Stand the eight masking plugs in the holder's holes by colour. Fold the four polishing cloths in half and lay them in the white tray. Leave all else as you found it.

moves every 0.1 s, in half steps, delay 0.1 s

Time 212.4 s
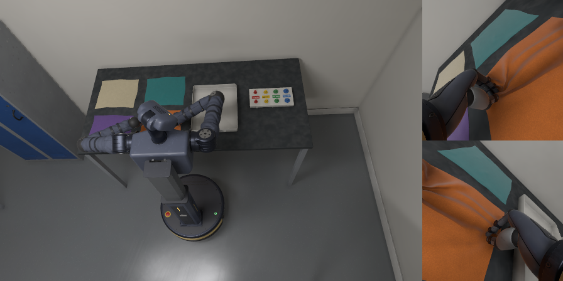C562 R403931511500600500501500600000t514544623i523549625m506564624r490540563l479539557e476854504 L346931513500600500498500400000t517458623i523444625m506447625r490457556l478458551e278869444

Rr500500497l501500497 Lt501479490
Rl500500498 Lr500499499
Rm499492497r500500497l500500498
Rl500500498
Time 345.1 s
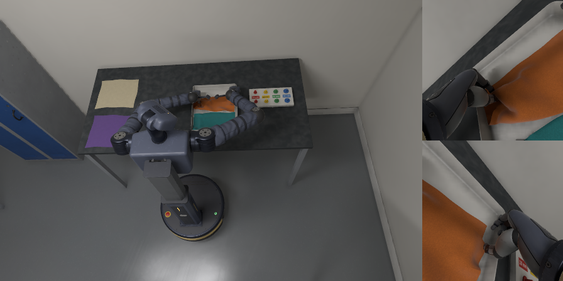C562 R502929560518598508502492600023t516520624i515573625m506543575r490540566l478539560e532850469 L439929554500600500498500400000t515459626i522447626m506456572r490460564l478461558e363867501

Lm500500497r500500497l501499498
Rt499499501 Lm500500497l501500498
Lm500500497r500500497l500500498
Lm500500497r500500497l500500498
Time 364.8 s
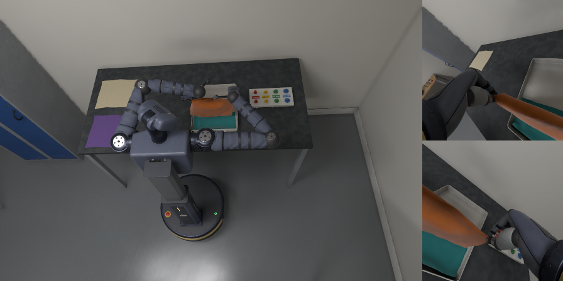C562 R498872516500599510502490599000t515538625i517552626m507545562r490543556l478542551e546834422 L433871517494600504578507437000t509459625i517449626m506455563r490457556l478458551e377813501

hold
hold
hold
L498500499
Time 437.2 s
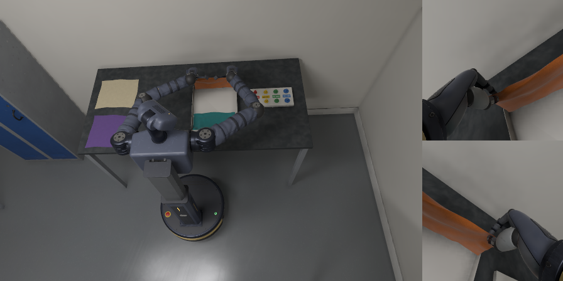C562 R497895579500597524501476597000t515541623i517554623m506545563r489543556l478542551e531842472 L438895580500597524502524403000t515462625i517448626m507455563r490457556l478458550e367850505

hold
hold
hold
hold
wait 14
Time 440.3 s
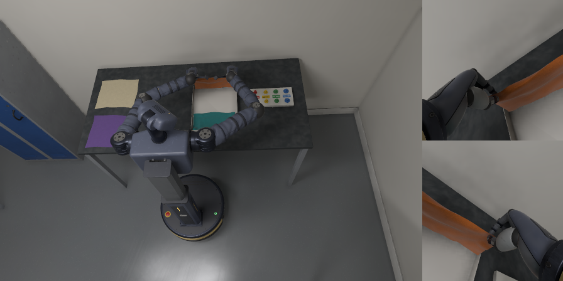C562 R496896578500597524501476597000t515541623i517554623m506545563r489543556l478542551e531842472 L437896580499597524503524403000t515462625i517448626m507455563r490457556l478458550e367851505

R496520486 L496520486500492500500
R496522483 L496522483500492500500
R497520482e507502488 L494520482502492501500
R496518476e510498485 L496518476500492500500
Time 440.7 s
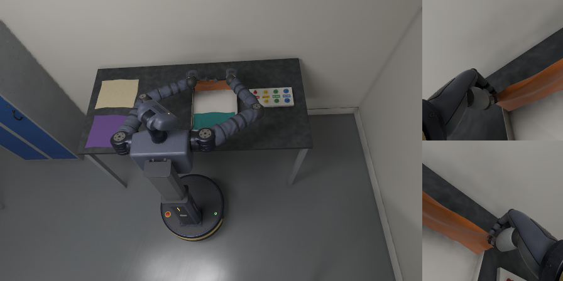C562 R496900576500597524501476597000t515541623i517554623m506545563r489543556l478542551e532843470 L437900577498597524508524403000t515462625i517448626m507455563r490457556l478458550e367854504

R497516469 L497518469500494500500
R498518465 L498518465500494500500
R498518465 L499518463499494502500e498508499
R500520466 L500520466499494502500e497508497
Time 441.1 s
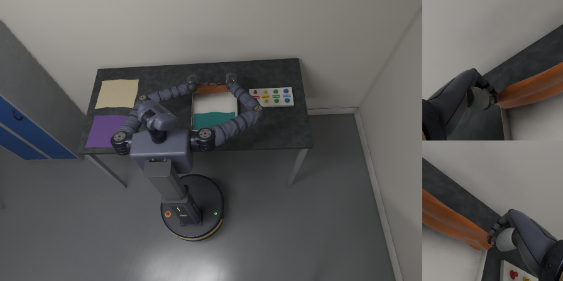C562 R495904569500597524501476597000t515541623i517554623m506545563r489543556l478542551e535844465 L436904570497597524513524404000t515462625i517448626m507455563r490457556l478458550e366857504

R500522469 L500522469e495512496
R500526469 L498528467e493516496
R498528467 L498528467
R498530467 L498530467
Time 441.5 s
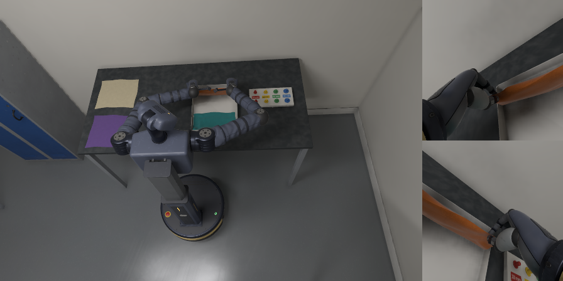C562 R495909562500597524501476597000t515541623i517554623m506545563r489543556l478542551e537846461 L436909563496597524515524404000t515462625i517448626m507455563r490457556l478458550e364860503

R499528470 L500528469
R499528470 L500528472
R500528472 L500528472
R500526472 L500526472
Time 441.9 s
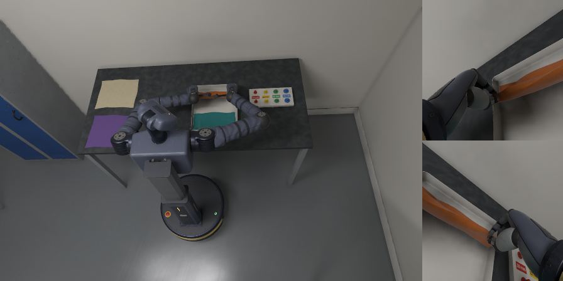C562 R495916555500597524501476597000t515541623i517554623m506545563r489543556l478542551e539848457 L436916557496597524515524404000t515462625i517448626m507455563r490457556l478458550e363864502

R499526473 L499526470500502500500e493536486
R499526473 L499526473
R499524473 L498526475500502500500
R499522476 L499522476500504500500
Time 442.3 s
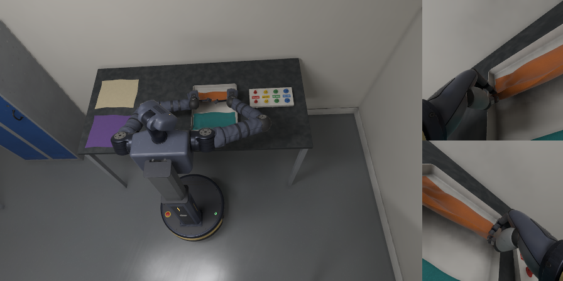C562 R495922549500597524501476597000t515541623i517554623m506545563r489543556l478542551e540849454 L436921551496597524514524404000t515462625i517448626m507455563r490457556l478458550e362870499

R498520477 L499520479
R498516480 L499518479500504500500
R500514482 L498516480e493520489
R500512484 L500512484500504500500e492522488
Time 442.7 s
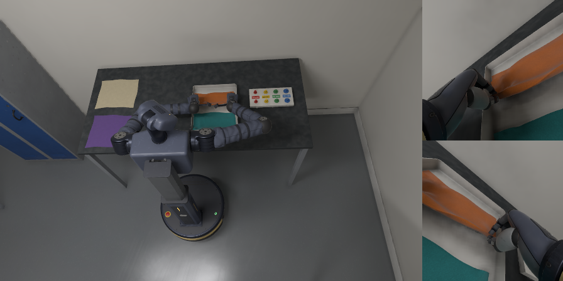C562 R495926545500597524501476597000t515541623i517554623m506545563r489543556l478542551e540850452 L436926546497597524511524404000t515462625i517448626m507455563r490457556l478458550e360874497

R500510484 L499512486e492522488
R500508490 L499508492500502500500
R499506494 L499504494500502500500
R500502497 L500502497
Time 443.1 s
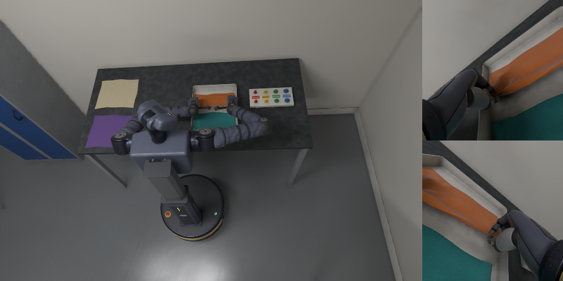C562 R495928542500597524501476597000t515541623i517554623m506545563r489543556l478542551e540851450 L436928543497597524509524403000t515462625i517448626m507455563r490457556l478458550e359877496

hold
hold
hold
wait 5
L500494500t502484494i503514494r500500501l500500501
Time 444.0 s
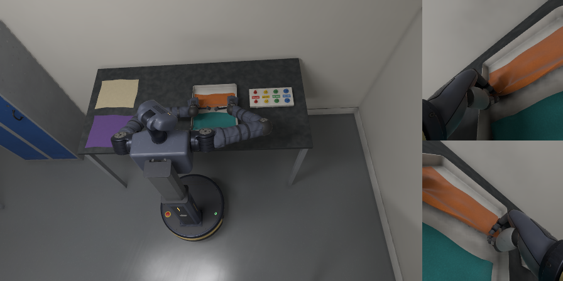C562 R495928542500597524501476597000t515541623i517554623m506545563r489543556l478542551e540851450 L436928543497597524509524403000t515462625i517448626m507455563r490457556l478458550e359877496

L500490500t501493497i501505498m500501504r500502503
Lt500504499i498493500m500500507r500501505l501502504
Lt499509500i496488500m500501509r500502506l501502505
Lt500510500i497487499m500501508
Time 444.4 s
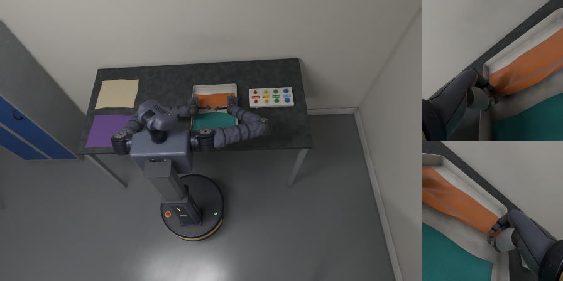C562 R495928542500597524501476597000t515541623i517554623m506545563r489543556l478542551e540851450 L436927543497597524509524403004t515467624i516440626m507456571r490459561l478460555e359877496

Lt500507500i499492500m500501504r500500502
Lt500502500m500500502r500500502l500500502
Lr500500502
Li500501500r500500502l500500502
Lr500500502
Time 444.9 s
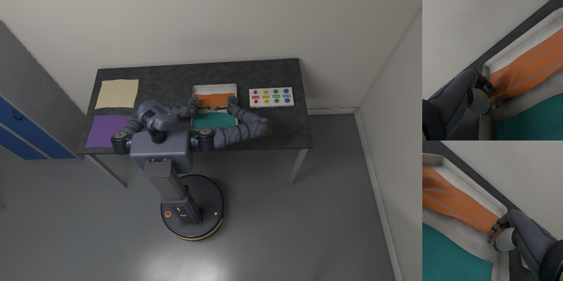C562 R495928542500597524501476597000t515541623i517554623m506545563r489543556l478542551e540851450 L436927543497597524509524403010t515471625i515436625m507456574r490459566l479460559e359877496

hold
Ll501500501
hold
Ll501501501
hold
L498498499t500504500i500496500
L498494496496500499500t500508500i500492500
L498490496493500499500
L497486497490500500500
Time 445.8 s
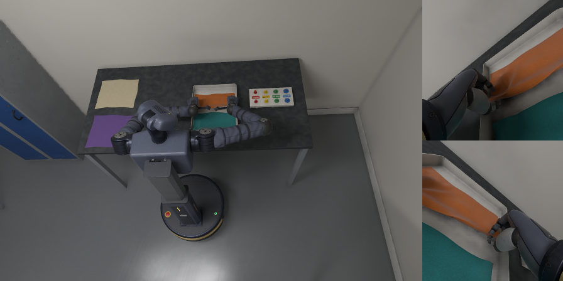C562 R495928542500597524501476597000t515541623i517554623m506545563r489543556l478542551e540851450 L436926542498597522509522403017t515476625i515431625m507456574r490459566l479461560e358876496

L496482499488502498500
L496476505488504498500
L495472512487504500500
L495478519487506500500
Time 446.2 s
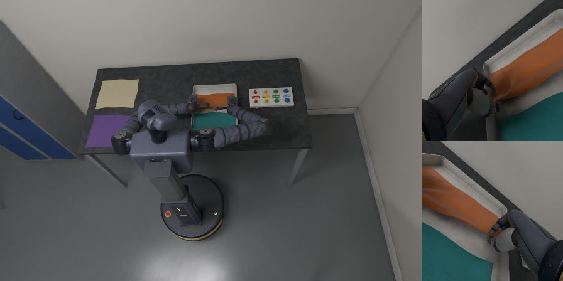C562 R495928542500597524501476597000t515541623i517554623m506545563r489543556l478542551e540851450 L435921543499599513507513401021t515479624i515428625m507456574r490459566l479461560e357874498

L497488523487506500500
L497496529487508500500
L498500534488508498500
L495502535491508498500
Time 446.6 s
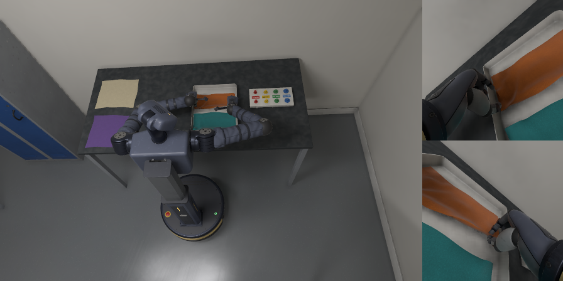C562 R495928542500597524501476597000t515541623i517554623m506545563r489543556l478542551e540851450 L434920549500600503501503400022t515479624i515428625m507456574r490459566l479461560e356871499

L497504529493506499500
L498510524e506488505
L500514518e506494502
L500514513500500500500
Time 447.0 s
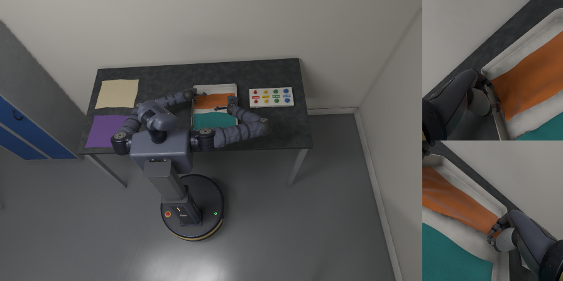C562 R495928542500597524501476597000t515541623i517554623m506545563r489543556l478542551e540851450 L434922554500600500499500400022t515479624i515428625m507456574r490459566l479461560e357869500

L499512507
hold
hold
hold
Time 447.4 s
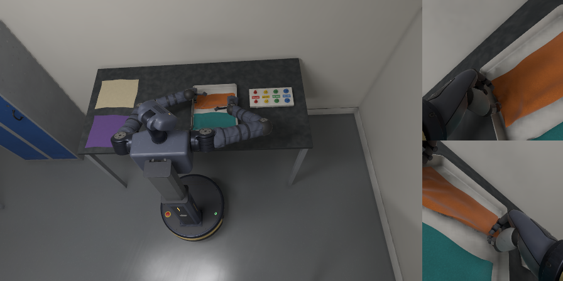C562 R495928542500597524501476597000t515541623i517554623m506545563r489543556l478542551e540851450 L434923555500600500499500400022t515479624i515428625m507456574r490459566l479461560e358870500

hold
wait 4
L500504503t500507500i500493500
L502508507498498499500t500514500i500486500e507490504
L504510508497494500500e515486504
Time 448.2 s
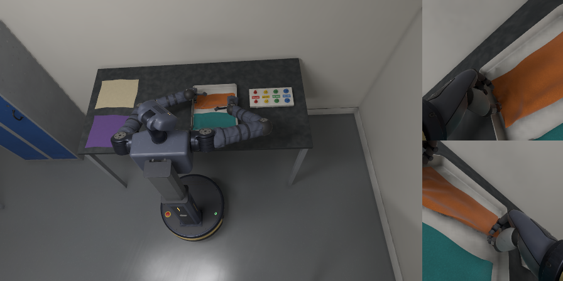C562 R495928542500597524501476597000t515541623i517554623m506545563r489543556l478542551e540851450 L434924556500600499499499400031t515485625i515421626m507456574r490459566l479461560e359869500

L505510509497492500500e519488502
L505512507497494500500
L502510507497494500500
L502510504
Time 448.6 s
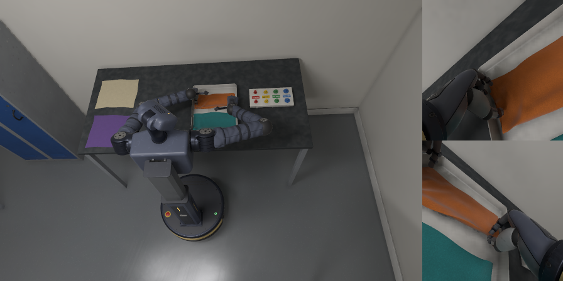C562 R495928542500597524501476597000t515541623i517554623m506545563r489543556l478542551e540851450 L435927558500600497504497400042t515492625i515414625m507456574r490459566l479461560e362868500

L499508502498498499500
L500508500
L500508500
hold
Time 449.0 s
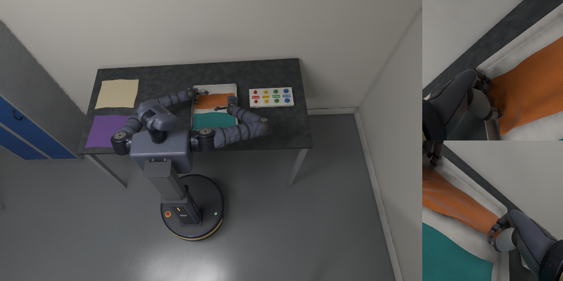C562 R495928542500597524501476597000t515541623i517554623m506545563r489543556l478542551e540851450 L435928558500600496505496400042t515492625i515414625m507456574r490459566l479461560e363868500

L500502500
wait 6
L498500499
hold
Lt500491500i500508500
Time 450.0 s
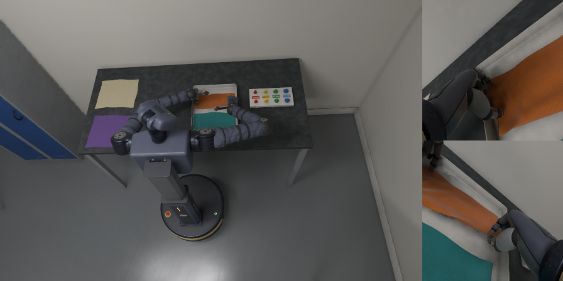C562 R495928542500597524501476597000t515541623i517554623m506545563r489543556l478542551e540851450 L435929558500600496505496400042t515492625i515414625m507456574r490459566l479461560e363869500

L500500500t500487500i500512500
Lt500487500i500512500
Lt500490500i500512500
Lt500491500i500505500
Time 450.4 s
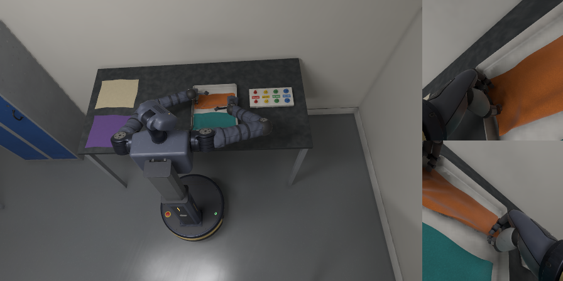C562 R495928542500597524501476597000t515541623i517554623m506545563r489543556l478542551e540851450 L435929558500600496505496400024t515480625i515426626m507456574r490459566l479461560e363869500

Lt500496500i500505500
Lt500496500i499504500
Lt500498499i500504499
Lt501491498i501509498m500500498r500500498l500500499
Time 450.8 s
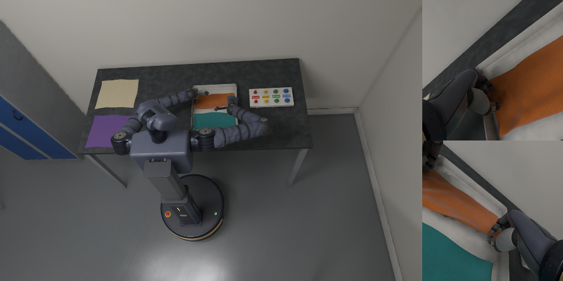C562 R495928542500597524501476597000t515541623i517554623m506545563r489543556l478542551e540851450 L435929558500600496505496400014t515474625i515433626m507456574r490459566l479461560e363869500

Lt501486496i502514496m500500497r500500497l500500497
Lt501487497m500500497l501500497
Lm500500497r500500497
Lt499510503i498489503m500500502r500500502l500500502
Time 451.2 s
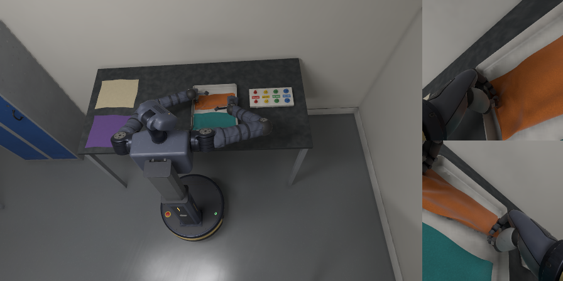C562 R495928542500597524501476597000t515541623i517554623m506545563r489543556l478542551e540851450 L435929558500600496505496400000t516460621i517446622m507456571r490460563l479461557e363869500

Lr500500502
hold
Lm499500502r500500502l500500501
hold
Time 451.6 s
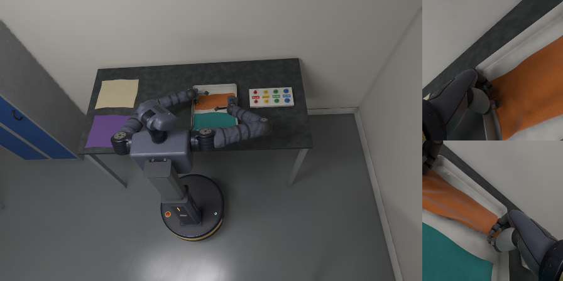C562 R495928542500597524501476597000t515541623i517554623m506545563r489543556l478542551e540851450 L435929558500600496505496400010t515471624i515435625m507456574r490460565l479461559e363869500

hold
hold
R500498500 L500494500t500507500i500494500
R500494503499500502500 L500488500t500508500i500492500
R499488504496500505500 L500482500
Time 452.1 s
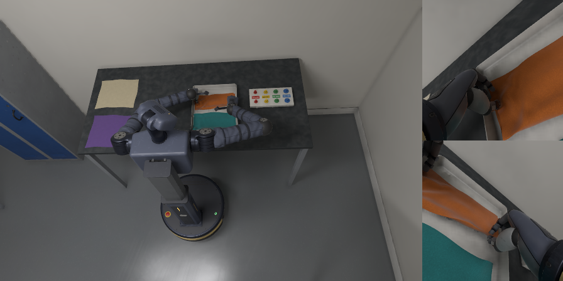C562 R495927542500597524501476597000t515541623i517554623m506545563r489543556l478542551e540850450 L435928558500600496505496400018t515476624i515430625m506456575r490460566l478461559e363868500

R501484506496498505500 L498478499
R501482508493498505500 L500474497501500498500
R500480510492500506500 L502474494503502497500t500501500
R498478512492500506500 L510474485504502495500
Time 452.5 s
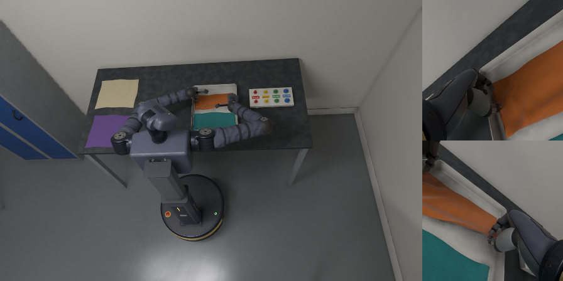C562 R495924544495598519502481598000t515541623i517554623m506545563r489543556l478542551e541848451 L435922557502600497505497400023t515479624i515427625m506456575r490460566l478461559e361867501

R500476513491498505500 L518474476504504493500
R499474514489498507500 L523478469504504493500e492496504
R497474516489500507500e497482516 L523484469504504493500
R499476517489500507500 L524490471501504493500
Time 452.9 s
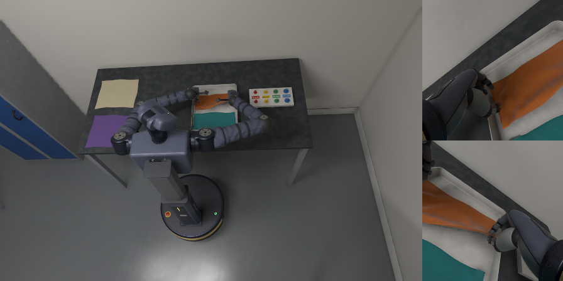C562 R494918547490599511502489599000t515541623i517554623m506545563r489543556l478542551e540845454 L441917551508600501501500400023t515480624i515427625m506456575r490460566l478461559e359866501

R499476517488500508500 L523496472499504494500e504496501
R497478516488500508500 L526498472499502494500e506486505
R499478517489498507500 L527498473501502493500e507490504
R499482514492498506500 L522500477499504494500
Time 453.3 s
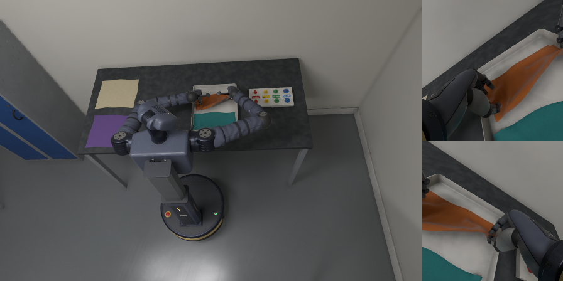C562 R494914550485599503501497600000t515541623i517554623m506545563r489543556l478542551e539843457 L446917545512599500500500400023t515480624i515427625m506456575r490460566l478461559e361865502

R497486510493500505500 L516498484498502496500
R496492505 L508498491
L503500497
hold
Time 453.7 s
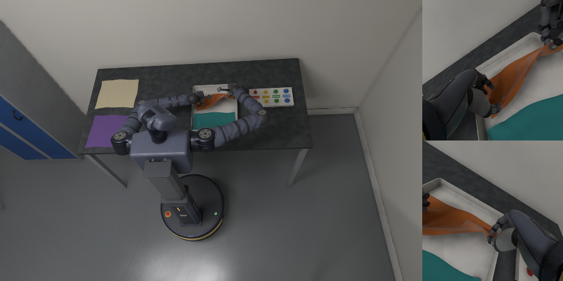C562 R493912551483599500501500600000t515541623i517554623m506545563r489543556l478542551e539842459 L448917543514599500499500400023t515480624i515427625m506456575r490460566l478461559e361865501

hold
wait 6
L504504498501496496500
L507510498502492491500
L510514498502488488500
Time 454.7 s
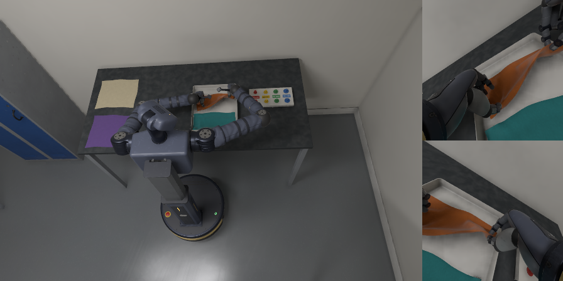C562 R493912551483599500501500600000t515541623i517554623m506545563r489543556l478542551e539842459 L449918543517599501502500400023t515480624i515427625m506456575r490460566l478461559e362867501

L511516499500484487500
L511518499500484484500
L508520496501484486500
L504518498502488488500
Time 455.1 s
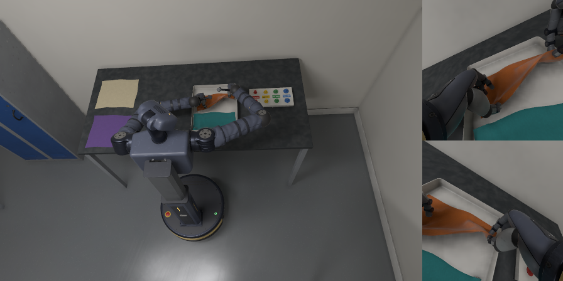C562 R493912551483599500501500600000t515541623i517554623m506545563r489543556l478542551e539842459 L452922543527596504514500401023t515480624i515427625m506456575r490460566l478461559e363872498

L504516498501494493500
L504516501501496496500
L504516498501496496500
L503514500501496496500
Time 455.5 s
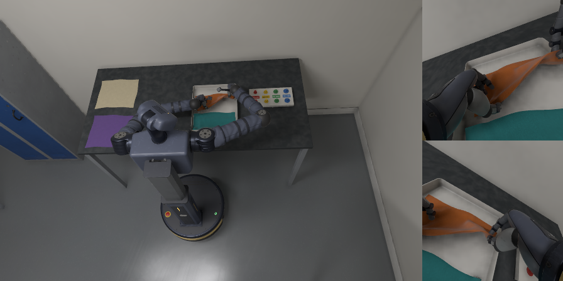C562 R493912551483599500501500600000t515541623i517554623m506545563r489543556l478542551e539842459 L453925543531595505518500402023t515480624i515427625m506456575r490460566l478461559e363875497

L500512500501498496500
L501510498
L500508500501498498500
L500504500
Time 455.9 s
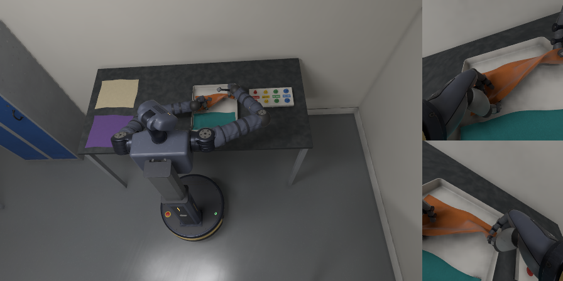C562 R493912551483599500501500600000t515541623i517554623m506545563r489543556l478542551e539842459 L453928543533594507519500402023t515480624i515427625m506456575r490460566l478461559e363876496

hold
hold
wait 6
Lt500495500i500504500
hold
